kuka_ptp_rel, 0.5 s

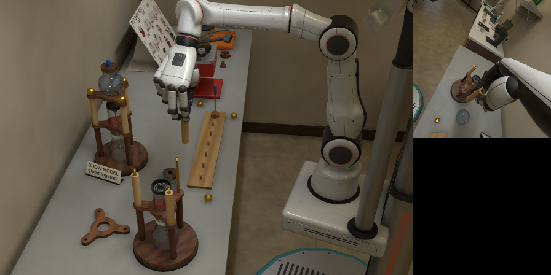R joints -9 3 88 5 103 -118, 500 202 422, 0 -1 -100, -4 100 -1, 10, tips 21 48 176, 34 80 178, 9 80 177, -14 61 80, -31 60 72. Torso joints 471. Base. Camera -57 1322 1244, 32 -74 -59, -92 -39 -1

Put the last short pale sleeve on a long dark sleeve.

PTP_REL {A1 -8.54, A2 3.31, A3 -5.56, A4 0.03, A5 -1.20, A6 5.83}
GRIP(0.0)
